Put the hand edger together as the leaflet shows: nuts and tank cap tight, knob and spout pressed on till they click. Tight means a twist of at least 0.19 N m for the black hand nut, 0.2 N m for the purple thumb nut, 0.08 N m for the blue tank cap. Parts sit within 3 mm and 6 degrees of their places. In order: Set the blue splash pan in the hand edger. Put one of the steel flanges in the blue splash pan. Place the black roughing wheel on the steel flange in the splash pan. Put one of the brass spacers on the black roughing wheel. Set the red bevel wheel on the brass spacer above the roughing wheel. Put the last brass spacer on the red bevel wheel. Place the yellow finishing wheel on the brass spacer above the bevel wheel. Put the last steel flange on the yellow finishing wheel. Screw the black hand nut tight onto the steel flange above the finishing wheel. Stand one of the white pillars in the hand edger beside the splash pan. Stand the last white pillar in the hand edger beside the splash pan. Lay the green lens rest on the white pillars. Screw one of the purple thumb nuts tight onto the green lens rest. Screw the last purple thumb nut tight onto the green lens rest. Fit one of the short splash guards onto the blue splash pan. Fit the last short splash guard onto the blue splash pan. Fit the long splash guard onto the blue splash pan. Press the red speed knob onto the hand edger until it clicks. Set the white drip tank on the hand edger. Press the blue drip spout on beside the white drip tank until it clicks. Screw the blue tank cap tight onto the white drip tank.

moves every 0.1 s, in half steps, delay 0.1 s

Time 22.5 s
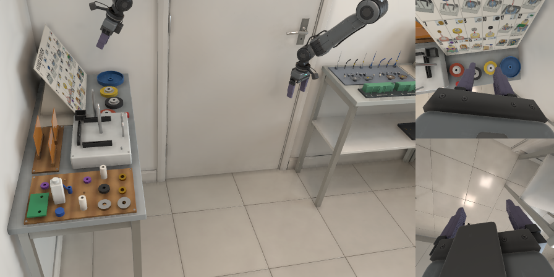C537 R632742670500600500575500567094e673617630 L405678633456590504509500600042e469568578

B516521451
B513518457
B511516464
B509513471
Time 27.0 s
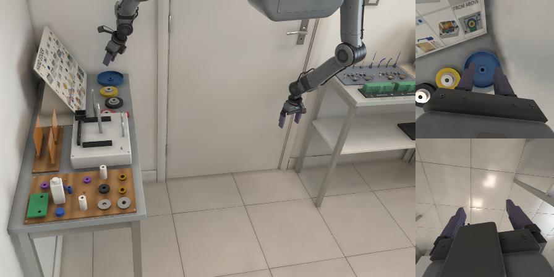C537 R631785663500600500587500550094e660659615 L400720672458590513529500596042e450609609

R500540500e500540500 L500538500e500538500
R500540500e500540500 L500538500e500538500
R500534500e503538496 L500534500e499536498
R500526500e506534490 L500526500e495530494
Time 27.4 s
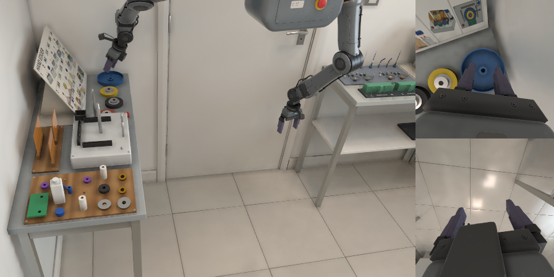C537 R631794663500600500587500550094e660668615 L400729672458590513529500596042e450618609

R500516500e505524493 L500516500e495520496
L500506500
hold
hold
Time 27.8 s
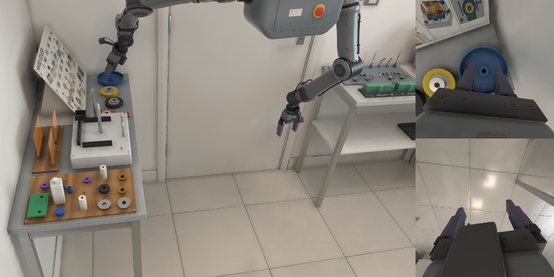C537 R631798663500600500587500550094e661673614 L400733672458590513529500596042e449622608

hold
hold
L502518499
L503534501
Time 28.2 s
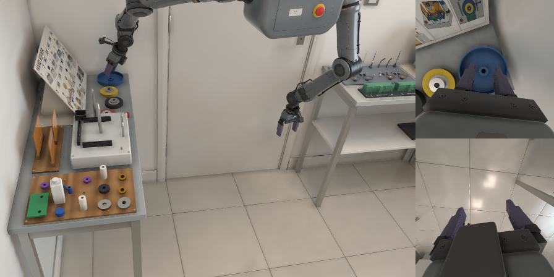C537 R630798663500600500587500550094e661673614 L400733672458590513529500596042e450622609

L504542500
L502538499
L499522498
hold
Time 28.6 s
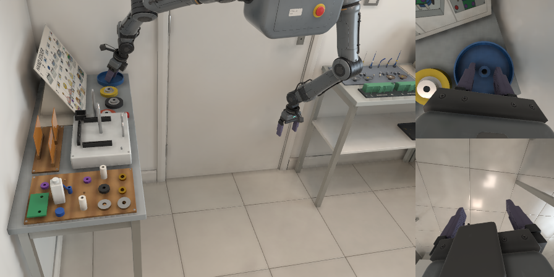C537 R631798663500600500587500550094e661673614 L401741672458590513529500596042e453628612

hold
L502502499500498500460
L502502499500498500460
L500502500500500500460
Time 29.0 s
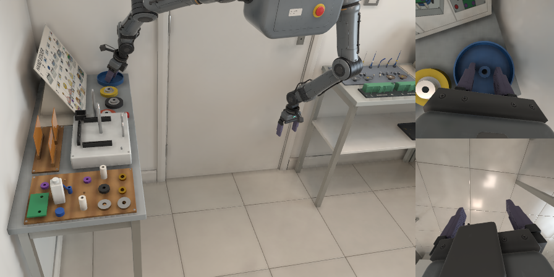C537 R630798663500600500587500550094e661673614 L401741672458590512528500596042e454629612

L500502500500500500460
hold
hold
R502500499
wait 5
L501478497
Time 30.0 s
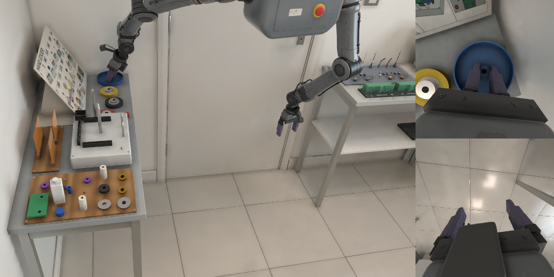C537 R630798663500600500587500550094e661673614 L401741672458590513528500596024e454629612

L503452492
L499422473500494500500
L503406449499488498500
L507410424499482498500
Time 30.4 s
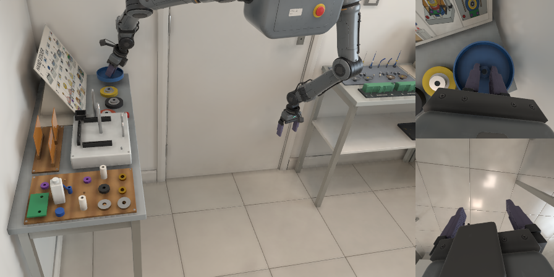C537 R631798663500600500587500550094e661673614 L401732669457590512526500596024e448621605

L512420406499478498500
L513432391500474500500
L514444384500472500500
L515452382499472498500
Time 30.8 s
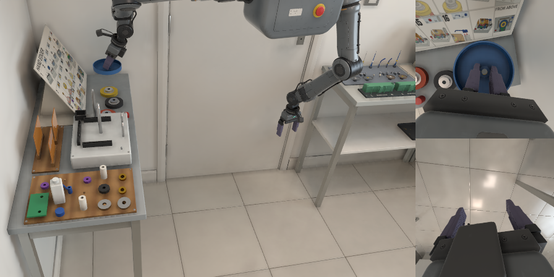C537 R631798663500600500587500550094e661673614 L404713649456590505511500599024e441609584

L516458379499472498500
L515460377498470501500
L515464374497470499500
L516464376499470498500
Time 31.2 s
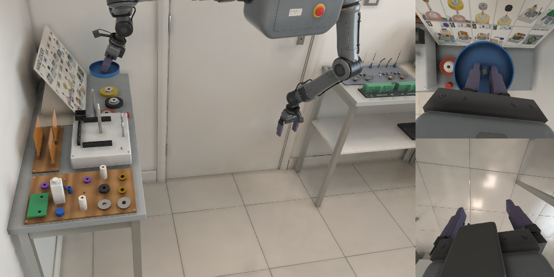C537 R631798663500600500587500550094e661673614 L407703623456590496489500599024e442600563

L516462376500470500500
L516462376500470500500e538462412
L515464377499470498500e544466416
L516466376499472498500e547466421
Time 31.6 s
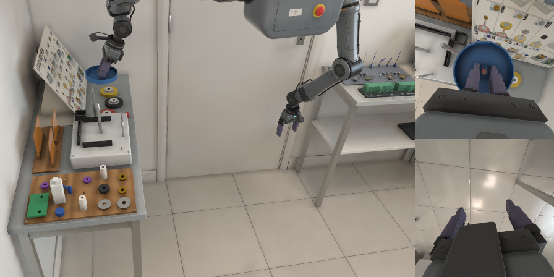C537 R631798663500600500587500550094e661673614 L411695596458590486467499594024e449591544

L517466378500472500500e555462424
L519472377500470500500e557464432
L518478375499470498500e561466436
L516490383497474499500e554474449
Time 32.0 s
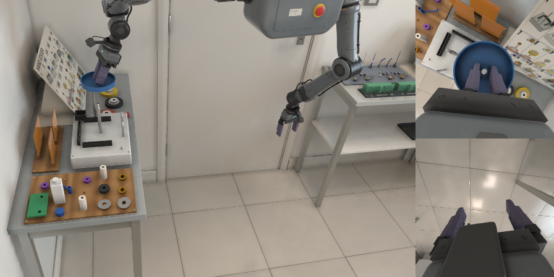C537 R631798663500600500587500550094e661673614 L415687568463590477447500584024e461583527

L515506400498476501500e542482464
L510522434500484500500e524492481
L505530466500492500500
L502520487
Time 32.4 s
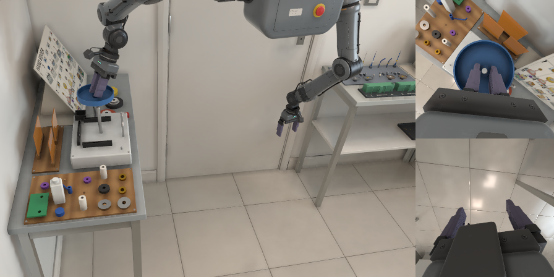C537 R631798663500600500587500550094e661673614 L418689547468590471433500574024e471579518

hold
hold
hold
L503498505
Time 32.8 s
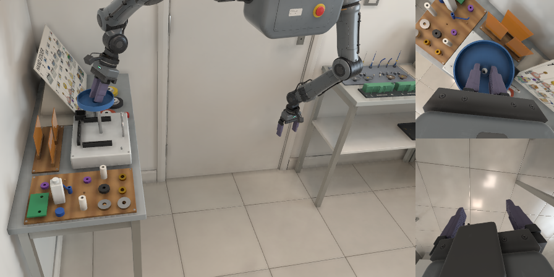C537 R631798663500600500587500550094e661673614 L418691545468590470432500573024e470579519

L506498508
L505498506501500502500
hold
hold
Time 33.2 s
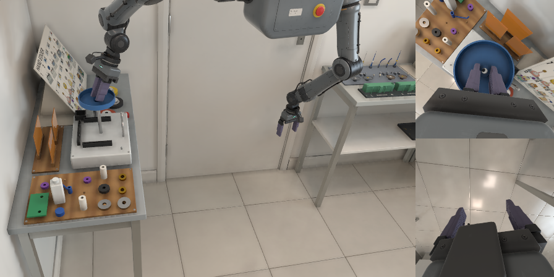C537 R631798663500600500587500550094e661673614 L419691546468590470432500573024e470579519

hold
L502512499
L502524499499500498500
L502528499
L500530500
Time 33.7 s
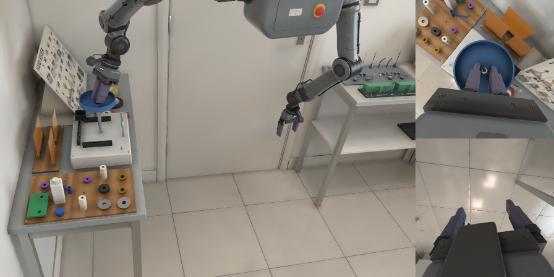C537 R631798663500600500587500550094e661673614 L419694546468590470432500573024e469580520

L500536500
L500544500e481522515
L500562500
L500576500
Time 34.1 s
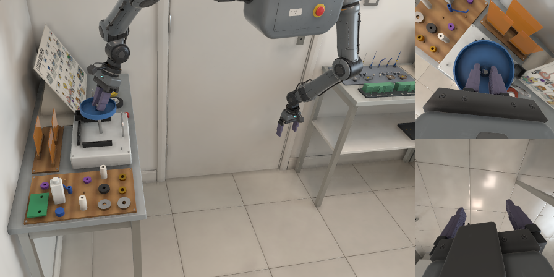C537 R631798663500600500587500550094e661673614 L419702546468590470432501573024e465583523

L500582500
L500578500
L502564499e458524558
L502544499e466516547
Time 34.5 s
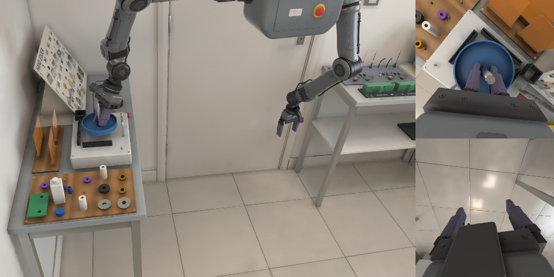C537 R631798663500600500587500550094e661673614 L419720546468590470432501573024e456590533

L500524500e484510529
L500510500500500500513
hold
hold
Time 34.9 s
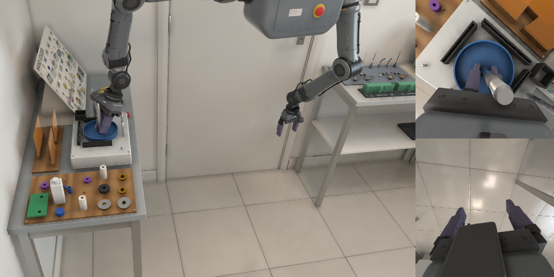C537 R631798663500600500587500550094e661673614 L419726546468590470432500573024e451592541

hold
hold
hold
L500502500
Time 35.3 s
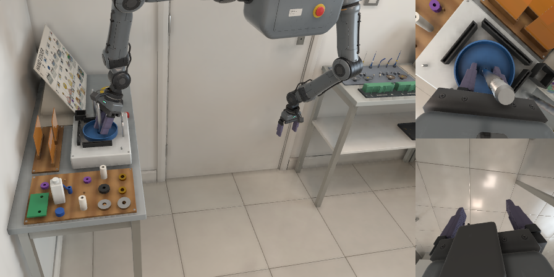C537 R631798663500600500587500550094e661673614 L419726546468590470432500573037e451592540

hold
hold
L500480500
L500454500
L499424498
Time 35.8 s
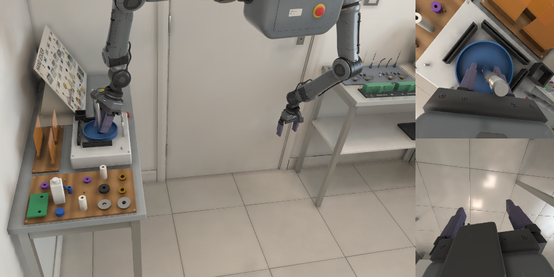C537 R631798663500600500587500550094e661673614 L420723546468590470432500573037e452591539

L500402500
L500390500
L499390498e557454445
L502408490e553464454
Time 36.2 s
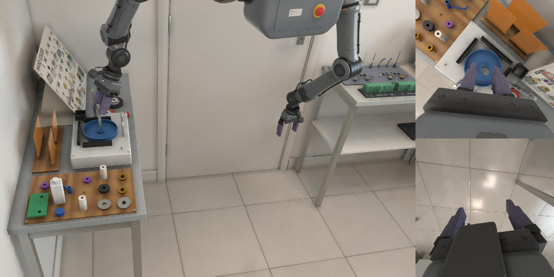C537 R631798663500600500587500550094e661673614 L420701546468590470432500573037e462580527

L503432485e538466473
L501464488e514468497
L500490496e493468517
Le480466531
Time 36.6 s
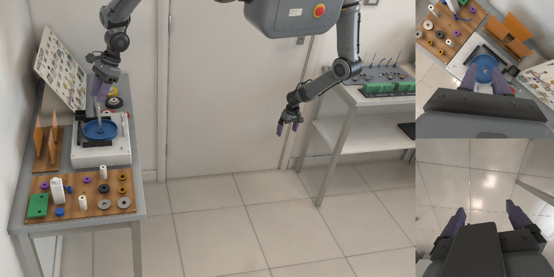C537 R631798663500600500587500550094e661673614 L420689543468590470432500573037e470572521

Le479466534
Le483470532
Le484472533
Le483472536
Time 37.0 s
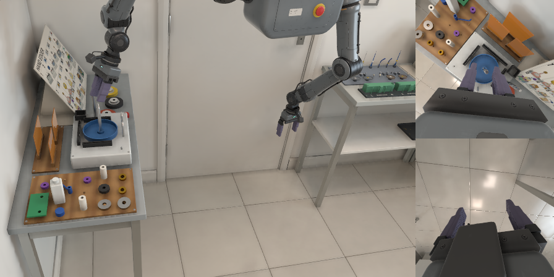C537 R630798663500600500587500550094e661673614 L420689544468590470432500573037e466565528

Le483474536
Le483476536
Le484478538
Le486480537
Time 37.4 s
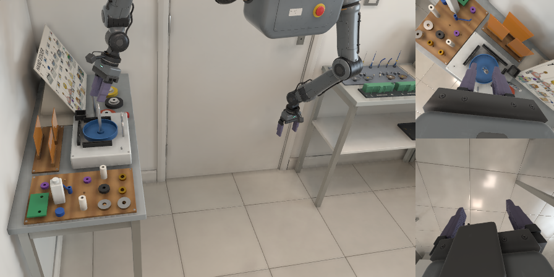C537 R631798663500600500587500550094e661673614 L420689544468590470432500573037e462559536

Le486480539
Le486482541
Le486484541
Le485486544
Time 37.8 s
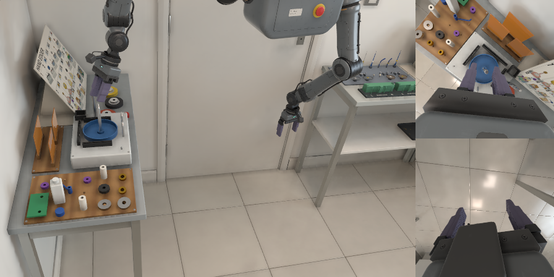C537 R631798663500600500587500550094e661673614 L420689544468590470432500573037e459555545

Le487486543
Le487488545
Le487490548
Le487492548
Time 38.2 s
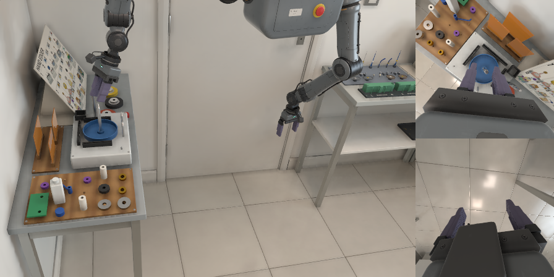C537 R631798663500600500587500550094e661673614 L420689544468590470432500573037e455552554

Le488494549
Le488496551
Le489498553
L502500495500500500520e491500548
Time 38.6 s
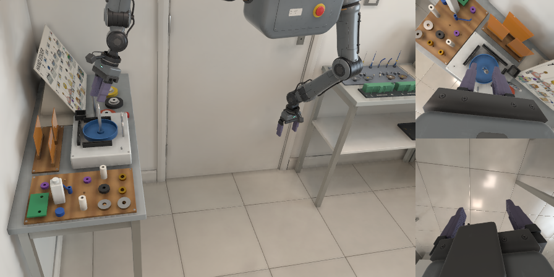C537 R631798663500600500587500550094e661673614 L420689544468590470432500573037e453551566

L509502470e494504523
L514506441e495510496
L519526416e488532473
L522546405e480554461
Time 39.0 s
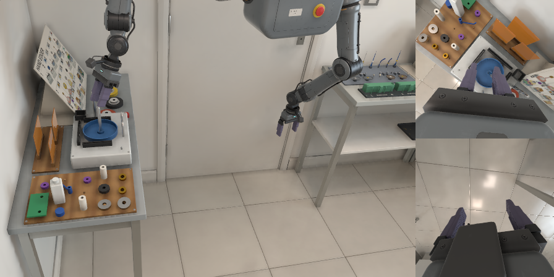C537 R631798663500600500587500550094e661673614 L422690534468590470432500573039e451552571

L525556401e478568457
L525558401501498502500e479578464
L525560401
L525558401
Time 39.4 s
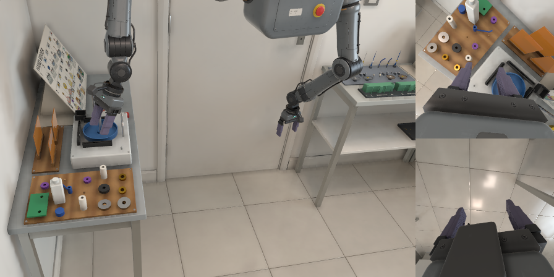C537 R631798663500600500587500550094e661673614 L428703512468590470431500573057e446567562

L526558403
L526558403
L523560402
L523560402
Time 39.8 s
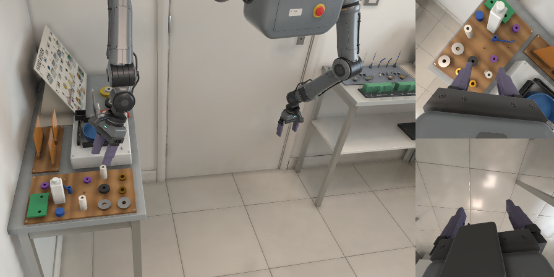C537 R631798663500600500587500550094e661673614 L433716490468590470431500573057e446586551

L525556406
L524552413
L518542432
L510528454
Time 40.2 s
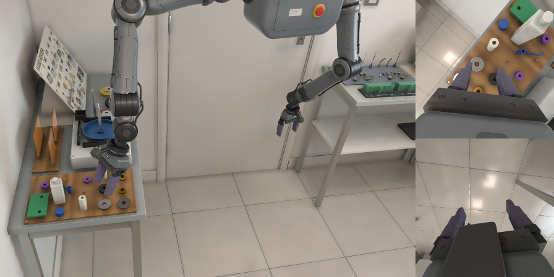C537 R631798663500600500587500550094e661673614 L438729470468590470431500573057e452606540

L504512478
hold
L497500499
hold
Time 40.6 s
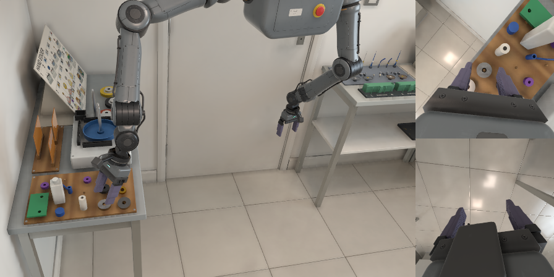C537 R631798663500600500587500550094e661673614 L439731466468590470431500573057e456612537

L500500500
L500502500
L498516501
L498532501
L501540502
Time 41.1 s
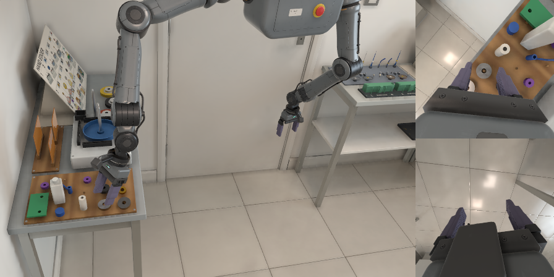C537 R630798663500600500587500550094e661673614 L439733466468590470431500573057e456613536

L500538500
L498522501
L500506500
hold
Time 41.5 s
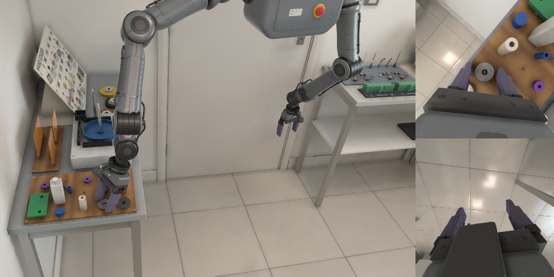C537 R631798663500600500587500550094e661673614 L439740466468590470431500573057e460619535

L500500500499500498460
L500500500499500498460
L498498501500500500460
hold
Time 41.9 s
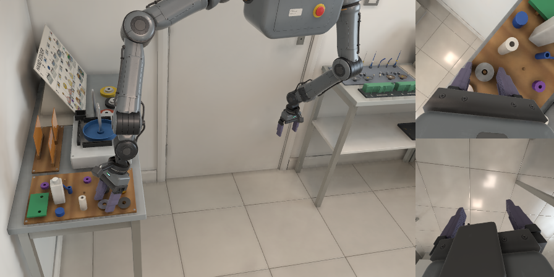C537 R631798663500600500587500550094e661673614 L439740466469590470431501573057e459619535

L500500500500500500460
L500502500500500500460
hold
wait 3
L500482504
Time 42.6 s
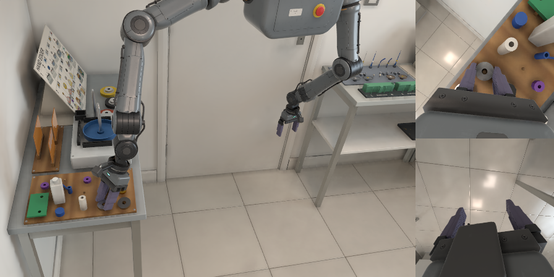C537 R631798663500600500587500550094e661673614 L439740466469590470431500573038e459619535

L498458513498504501500
L488438538500512500500
L482428564500518500500
L477428585500524500500
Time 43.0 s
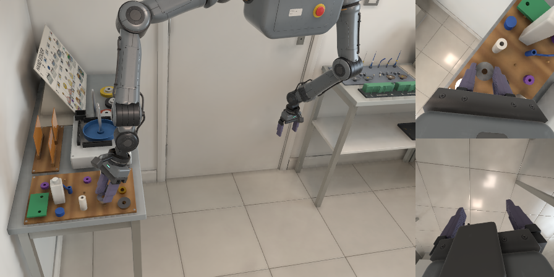C537 R631798663500600500587500550094e661673614 L438732470467590471434501575038e454611538

L476434596502526499500
L475438599502528499500
L472440603500528500500
L472442603500530500500
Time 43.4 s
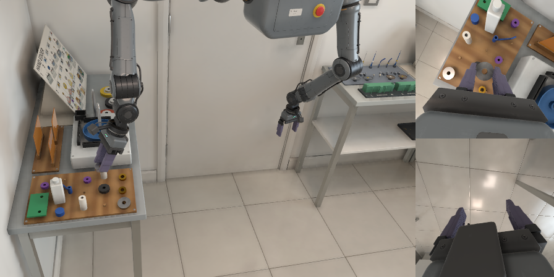C537 R631798663500600500587500550094e661673614 L433716490462590477450501587038e447592548

L473444604502530499500
L473444604502530499500
L474446606502530499500
L473448607501530502500
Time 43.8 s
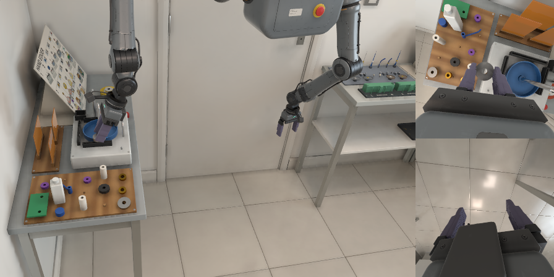C537 R631798663500600500587500550094e661673614 L427704513458590486471501596038e445575559

L474452606501530502500
L476458601502528499500
L478468591502526499500
L482486566500518500500
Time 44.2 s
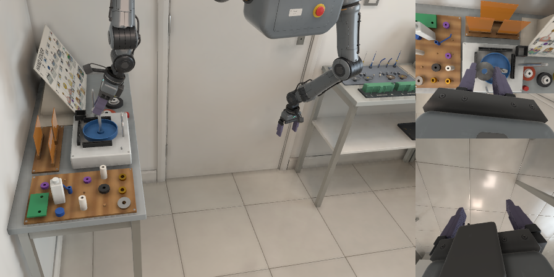C537 R631798663500600500587500550094e661673614 L421693536456590497493500600038e447561569

L491502539500510500500
L496506518500506500500
hold
hold
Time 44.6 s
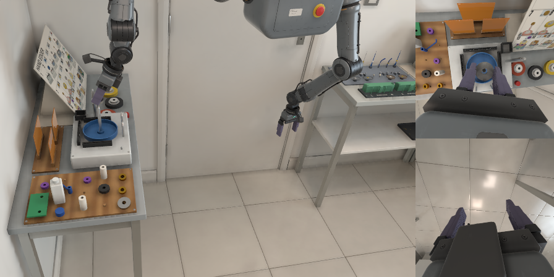C537 R631798663500600500587500550094e661673614 L419692547456590501503500600038e448558571

hold
hold
L501510497
L501522497502500499500
L502526499
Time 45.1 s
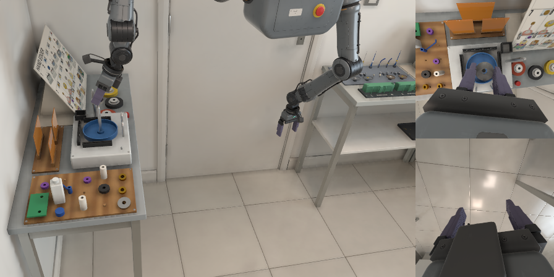C537 R631798663500600500587500550094e661673614 L419693546456590501503500600038e448559571

L500526500
L500532500
L500540500
L500556500
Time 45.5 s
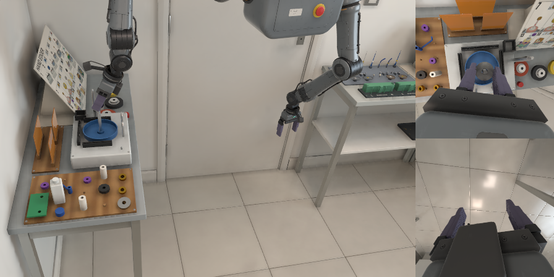C537 R631798663500600500587500550094e661673614 L419699546456590502503500600038e446564567

L500570500
L500576500
L500572500
L500556500
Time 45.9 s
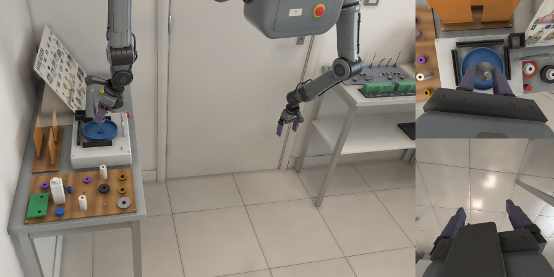C537 R631798663500600500587500550094e661673614 L419714546456590502503499600038e445577560

L500540500
L501522502
L500508500500500500514
L500502500
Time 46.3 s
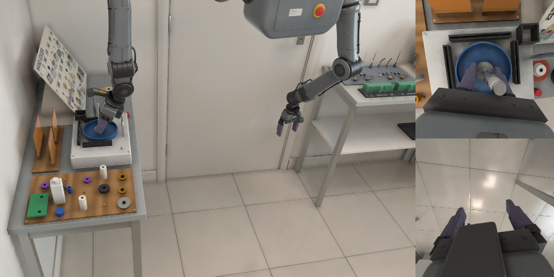C537 R631798663500600500587500550094e661673614 L419724546456590502503500600038e445585555

hold
hold
L500500500
hold
